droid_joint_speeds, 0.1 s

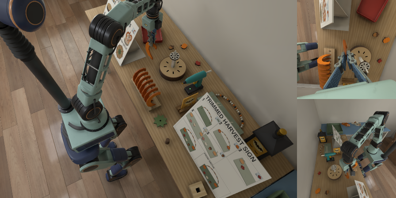R joints -13 25 21 84 -9 73 -75, 487 247 221, 0 0 -100, 94 34 0, 5. Torso joints 284. Base. Camera 89 -495 1061, 22 43 -87, 89 -45 0

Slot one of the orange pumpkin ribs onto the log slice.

[-0.15, 0.24, -0.15, -0.42, 0.00, 0.20, 0.66, 1.00, 0.000, 0.000, 0.000, 0.00]
